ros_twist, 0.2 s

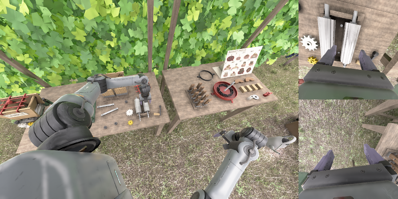R 628 -133 224, 0 0 -100, 0 100 0, 94. L 404 442 85, -1 0 -100, 93 -36 0, 71. Base. Head 57 60. Camera 196 56 904, 27 42 -87, 84 -54 0

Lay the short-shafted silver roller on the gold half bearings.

right_twist: {linear: {x: 0.000, y: 0.000, z: 0.000}, angular: {x: 0.00, y: 0.00, z: 0.00}}
right_gripper: {position: 0.094}
left_twist: {linear: {x: 0.007, y: -0.007, z: -0.024}, angular: {x: 0.00, y: 0.00, z: 0.00}}
left_gripper: {position: 0.071}
cmd_vel: {linear: {x: 0.000, y: 0.000}, angular: {z: 0.00}}
head: {pan: 0.00, tilt: 0.00}
